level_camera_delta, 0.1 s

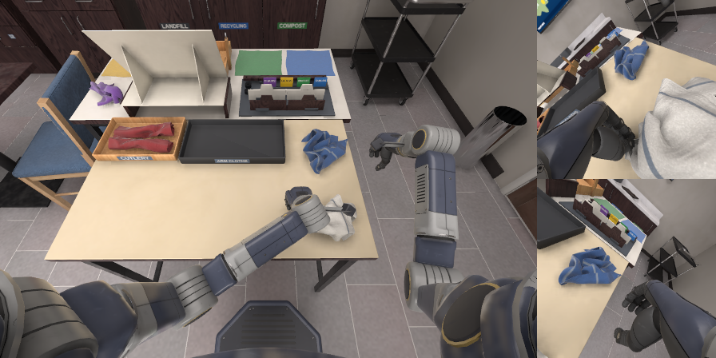R 341 579 458, 0 100 0, 0 0 100, 37, tips 15 21 124, 21 73 125, 4 73 126, -13 74 122, -28 75 109. L 107 679 333, 0 100 -2, 1 -2 -100, 0, tips 15 -39 124, 21 -48 125, 4 -47 126, -13 -47 122, -27 -49 110. Base. Head 0 56. Camera 706, 0 83 56, 100 0 0

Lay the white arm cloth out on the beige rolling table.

R500500500t500500500i500500500m500500500r500500500l500500500 L496478500502500499501t503482493i499510496m501505497r500499500l500500500 B500500500
